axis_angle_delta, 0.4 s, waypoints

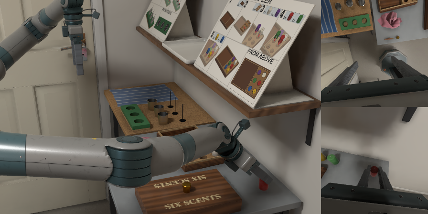R 940 -228 65, 72 5 -70, 7 -100 0, 28. L 440 337 316, 0 0 -100, 0 -100 0, 128. Base. Camera 324 -1124 751, 27 88 -39, 95 -30 -1

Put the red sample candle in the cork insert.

right position: -6.9 14.6 3.2; rotation: -0.26 0.94 -0.22 0.1; gripper: 2.0
left position: 0.0 0.1 0.0; rotation: -0.99 -0.08 0.07 0.1
base: 0.0 0.0 0.0
